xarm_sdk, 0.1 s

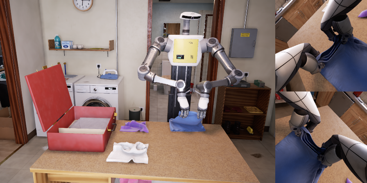R 588 -40 124, -30 -5 -95, 92 25 -30, 0, tips 18 48 132, 27 62 137, 7 61 136, -11 53 131. L 586 81 122, -30 5 -95, -92 24 30, 0, tips 19 -50 131, 25 -65 137, 5 -61 137, -11 -54 131. Base. Camera 2144 -264 729, -96 -8 -27, -9 100 1
right.set_servo_cartesian([587.6, -39.8, 124.0, -162.4, -1.6, 104.4])
right.set_gripper_position(0)
right.move_thumb(18.3, 48.0, 131.8)
right.move_index(27.3, 61.7, 136.5)
right.move_middle(6.8, 61.0, 136.4)
right.move_ring(-11.3, 53.0, 131.5)
left.set_servo_cartesian([586.1, 80.8, 122.0, 162.3, -1.3, -104.4])
left.set_gripper_position(0)
left.move_thumb(18.7, -50.0, 131.3)
left.move_index(25.1, -64.8, 136.6)
left.move_middle(5.4, -61.0, 136.5)
left.move_ring(-11.1, -53.8, 131.3)
base.move(0.0, 0.0, 0.0)

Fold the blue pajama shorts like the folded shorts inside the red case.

right.set_servo_cartesian([588.7, -39.6, 122.9, -162.0, -0.4, 104.1])
right.move_thumb(22.4, 82.2, 111.7)
right.move_index(19.7, 34.3, 123.4)
right.move_middle(5.8, 45.9, 128.2)
right.move_ring(-11.2, 52.7, 130.9)
left.set_servo_cartesian([587.9, 81.2, 120.7, 161.7, -0.1, -103.9])
left.move_thumb(22.8, -81.5, 112.7)
left.move_index(20.5, -35.4, 122.8)
left.move_middle(5.4, -45.6, 128.5)
left.move_ring(-11.2, -54.1, 131.3)
